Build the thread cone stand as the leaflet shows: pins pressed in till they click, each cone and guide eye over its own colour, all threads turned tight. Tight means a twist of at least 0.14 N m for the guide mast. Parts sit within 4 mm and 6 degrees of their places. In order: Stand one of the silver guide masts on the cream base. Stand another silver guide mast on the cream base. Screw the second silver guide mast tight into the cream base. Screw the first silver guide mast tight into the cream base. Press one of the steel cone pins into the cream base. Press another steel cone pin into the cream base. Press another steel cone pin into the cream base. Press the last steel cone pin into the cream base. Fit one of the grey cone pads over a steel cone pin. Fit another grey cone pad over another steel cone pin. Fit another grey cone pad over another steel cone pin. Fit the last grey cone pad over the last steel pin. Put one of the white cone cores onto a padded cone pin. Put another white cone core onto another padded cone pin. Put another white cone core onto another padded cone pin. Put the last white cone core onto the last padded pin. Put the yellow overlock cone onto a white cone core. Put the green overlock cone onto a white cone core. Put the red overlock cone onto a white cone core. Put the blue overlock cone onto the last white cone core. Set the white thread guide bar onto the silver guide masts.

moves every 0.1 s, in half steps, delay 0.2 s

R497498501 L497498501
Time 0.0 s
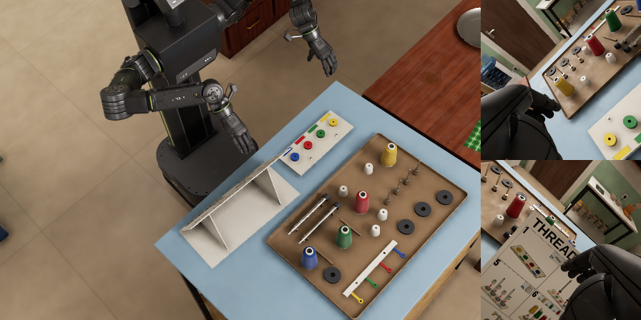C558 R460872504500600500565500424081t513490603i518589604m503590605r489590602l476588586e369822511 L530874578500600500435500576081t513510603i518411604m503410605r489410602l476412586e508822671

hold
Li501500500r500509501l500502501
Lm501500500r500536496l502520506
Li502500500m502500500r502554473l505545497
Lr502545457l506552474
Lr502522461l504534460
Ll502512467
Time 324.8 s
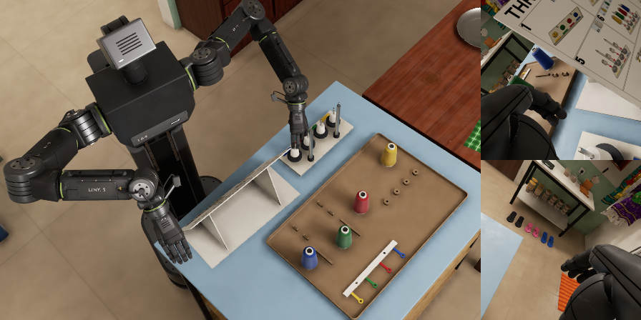C558 R423827395500600500550500413081t513490603i518589604m503590605r489590602l476588586e336776419 L504908526495600496494503600057t512496605i520426606m506426605r491466556l482467550e470830605

L497470501
L495438502498500499500
L495404502
L497382501500498500500e470464519
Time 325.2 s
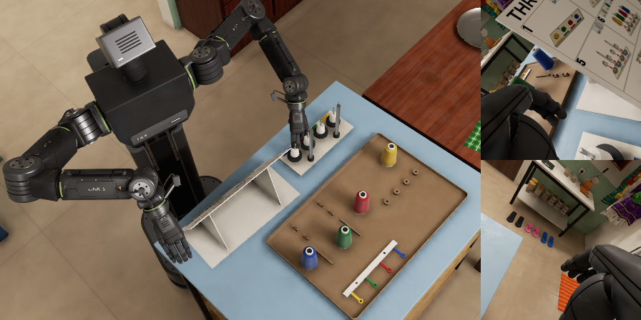C558 R424827395500600500550500413081t513490603i518589604m503590605r489590602l476588586e336776419 L504906526495600496494504600057t512496605i520426606m506426605r491466556l482467550e469829605

L504370499500490500500e469468516
L516368497502480501500
L540378495502472501500
R497500501 L564394494502466501500
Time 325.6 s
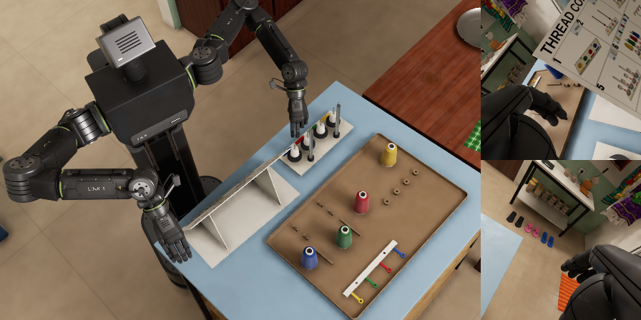C558 R423827395500600500550500413081t513490603i518589604m503590605r489590602l476588586e336776419 L504886526496600496491504600057t512495605i520426606m506426605r491466556l482467550e463822608

L593424489500462500500
L614454486500460500500e563488472
L627484485501458498500e572496465
L631504486503456499500e577496458
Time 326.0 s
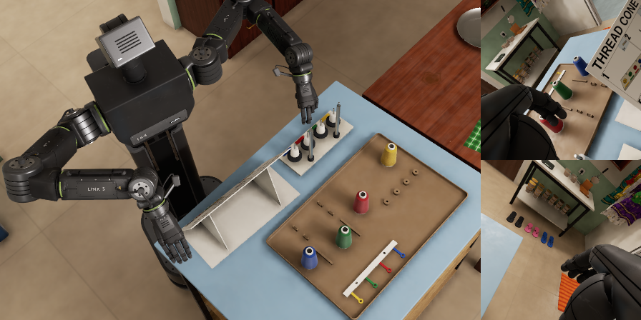C558 R423827395500600500550500413081t513490603i518589604m503590605r489590602l476588586e336776419 L516869525496600496471503596057t512495605i520426606m506426605r491466556l482467550e470818606

L631514486503456499500e577498452
L629520485503454497500
L629524485501454496500
L629528485503454497500
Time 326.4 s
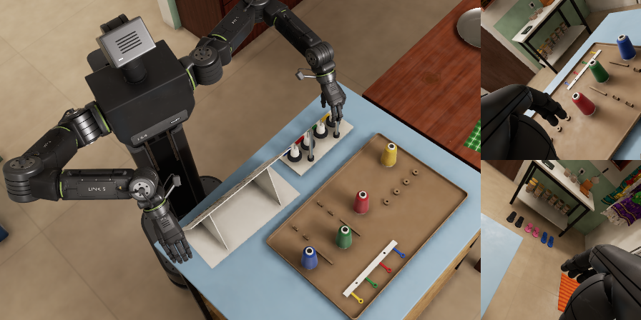C558 R424827395500600500550500413081t513490603i518589604m503590605r489590602l476588586e336776419 L539870522496600497448501585057t512495605i520426606m506426605r491466556l482467550e483817598

L629532485503454497500
L628536487504454495500
L624544488504456495500
L619552488502456494500
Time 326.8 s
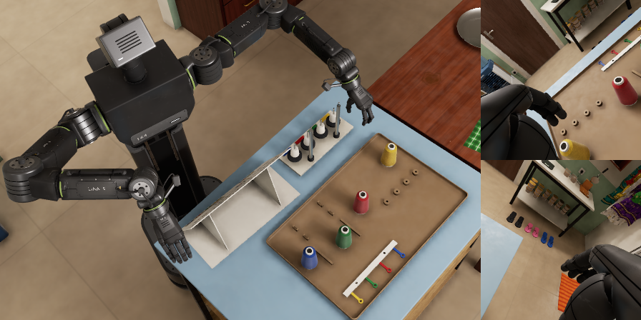C558 R423827395500600500550500413081t513490603i518589604m503590605r489590602l476588586e335776419 L559874520497600497429500571057t512495605i520426606m506426605r491466556l482467550e493817590

L603572491503458497500
L586590493503460497500
L559606496504462495500
L537610499504468495500
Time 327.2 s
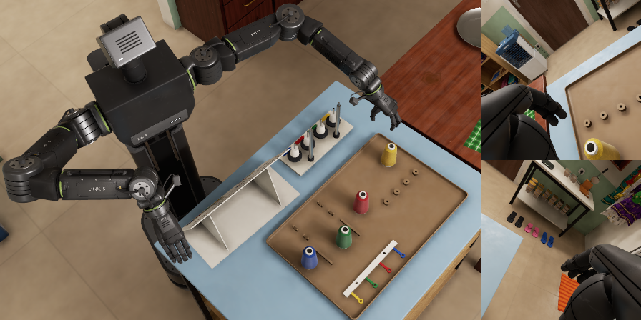C558 R424827395500600500550500413081t513490603i518589604m503590605r489590602l476588586e335776419 L580883518498600498413499550057t512495605i520426606m506426605r491466556l482467550e505817574

L519596501502474494500
L508576501501482496500
L502544501
L497520501501494498500
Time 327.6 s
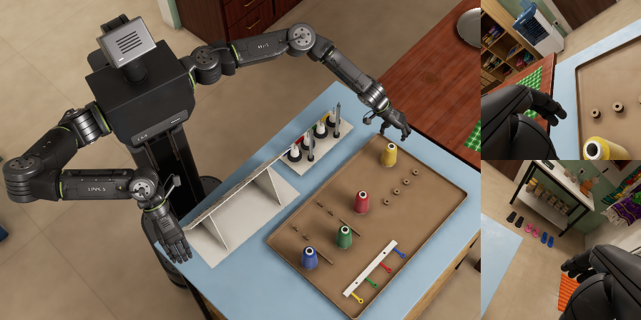C558 R424827395500600500550500413081t513490603i518589604m503590605r489590602l476588586e335776419 L589903517499600499405499531057t512495605i520426606m506426605r491466556l482467550e511823558

L497504501
hold
hold
L499514497
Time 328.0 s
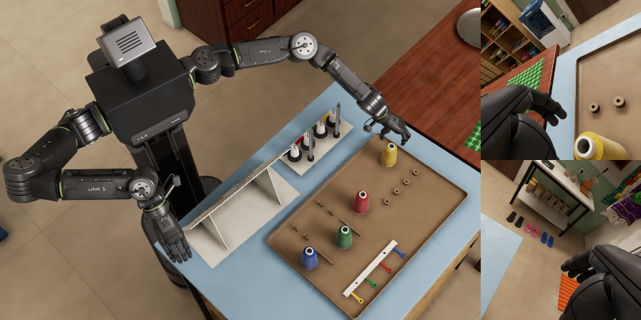C558 R423827395500600500550500413081t513490603i518589604m503590605r489590602l476588586e335776419 L589908517500600500404500527057t512495605i520426606m506426605r491466556l482467550e512824556

L499534496
L497552497
L496560499
L496554499
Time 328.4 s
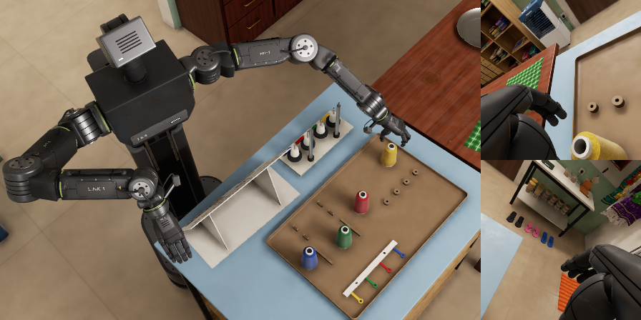C558 R423827395500600500550500413081t513490603i518589604m503590605r489590602l476588586e335776419 L590912517500600500404500527057t512495605i520426606m506426605r491466556l482467550e512827552

L497544501
L497524501
hold
hold
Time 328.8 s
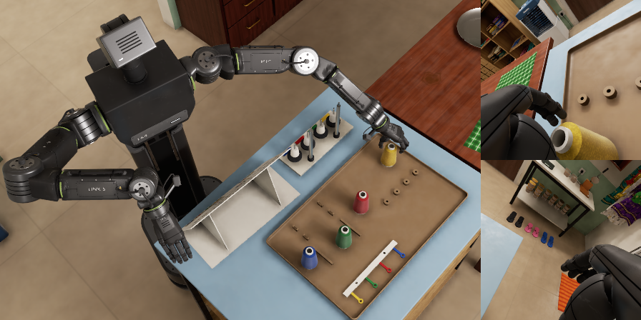C558 R424827395500600500550500413081t513490603i518589604m503590605r489590602l476588586e335776419 L590921516500600500404500527057t512495605i520426606m506426605r491466556l482467550e512833547

hold
Lt501498500i500501500m500503500
Lt501496500i500503500m500505500
hold
L496498501t500496500i500503500m500505500
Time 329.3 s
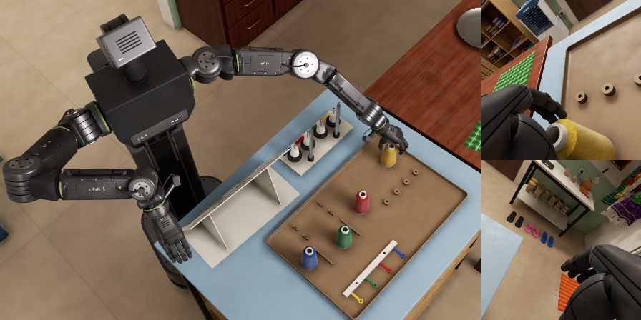C558 R424827395500600500550500413081t513490603i518589604m503590605r489590602l476588586e335776419 L590922516500600500404500527054t513494605i520427606m506429605r491466556l482467550e512833547

Lt500496500i500504500m500505500
Lt500496500m500505500
Lt500496500i500504500m500505500
Lt500496500i500505500m500505500
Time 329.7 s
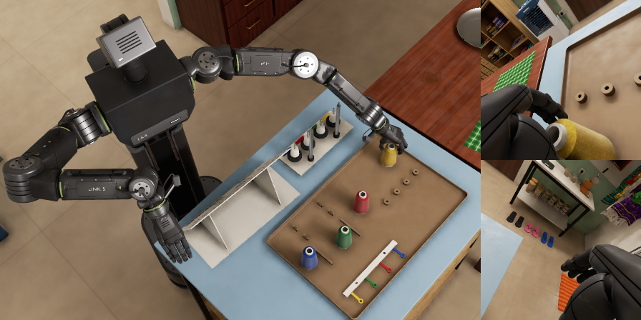C558 R424827395500600500550500413081t513490603i518589604m503590605r489590602l476588586e335776419 L589922516500600500404500527044t513489605i520432606m506435605r491466556l482467550e512833547

Lt500496500i500506500m499500500
Lt500501500i500506500m500499500
Lt500500499i500502500m500501500
Lt500492499i499504499m500505499r500500499
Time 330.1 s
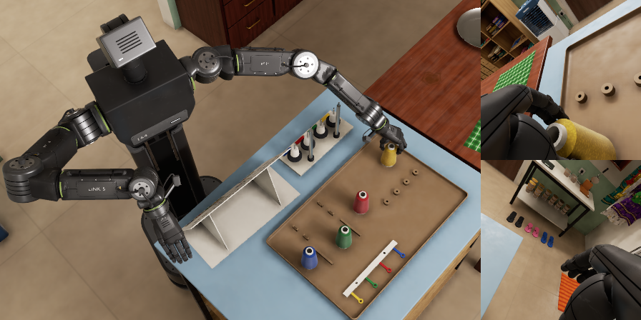C558 R424827395500600500550500413081t513490603i518589604m503590605r489590602l476588586e335776419 L589922516500600500404500527040t513488605i520436606m505435605r491466556l482467550e512833547

Lt501484497i499507498m500508498r500500497l500500498
Lt501485498l501500498
L497492501i499507499m500507498
L496468505500502500500t501486498i499508499r500500498l501499498e506476513
L493442512500504500500r500500498e503454537
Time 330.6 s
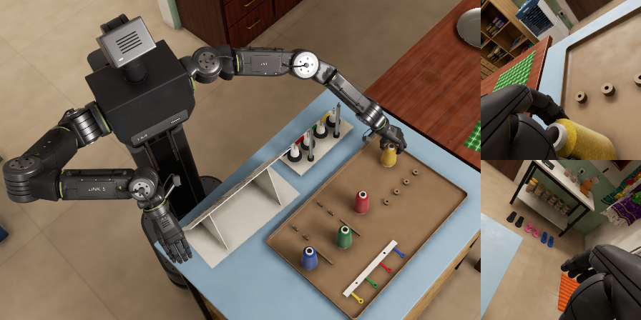C558 R424827395500600500550500413081t513490603i518589604m503590605r489590602l476588586e335776419 L589922516500600500404500527037t513487604i520437605m505437605r491466553l482467548e512833547

L487422540500510500500t501485498m500507498r500500498l500500498e495440573
L477414570500514500500t501483497i499509498m500508498r500500498l500500498
L465420596500518500500t501481497i499510498m500509498r500500498
L452430608500520500500r500500498l500500498
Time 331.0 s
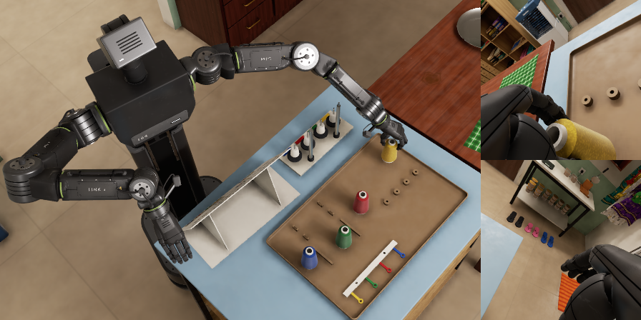C558 R424827395500600500550500413081t513490603i518589604m503590605r489590602l476588586e335776419 L589913520500600500405500530037t513487604i520437606m505437605r492466551l482466546e511824557

L434440606497522501500t502481496r500499498l500499498
L417448600499522502500
L402452588499522502500
L390456579499522502500
